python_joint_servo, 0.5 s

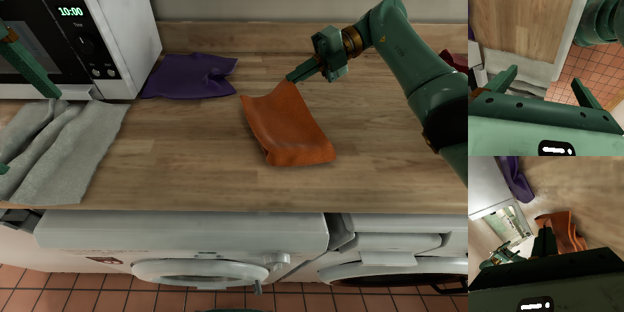R joints 91 22 -48 38 154 -122 57, 655 -146 978, -15 84 -52, -2 -53 -85, 2. L joints 154 62 -103 128 164 -121 17, 372 254 1086, 11 0 -99, -99 1 -11, 108. Torso joints 217. Base. Head 0 52. Camera 197 0 1243, 62 0 -79, 0 -100 0
right.servo_j([1.590, 0.377, -0.841, 0.658, 2.687, -2.124, 0.997])
right.gripper.move(0.002)
left.servo_j([2.694, 1.078, -1.800, 2.239, 2.864, -2.118, 0.304])
left.gripper.move(0.108)
torso.move(0.217)
base.move(0.000, 0.000, 0.000)
head.move(0.001, 0.902)

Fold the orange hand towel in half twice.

right.servo_j([1.542, 0.358, -0.736, 0.635, 2.612, -2.170, 0.990])
right.gripper.move(0.000)
left.servo_j([2.695, 1.079, -1.800, 2.238, 2.866, -2.119, 0.304])
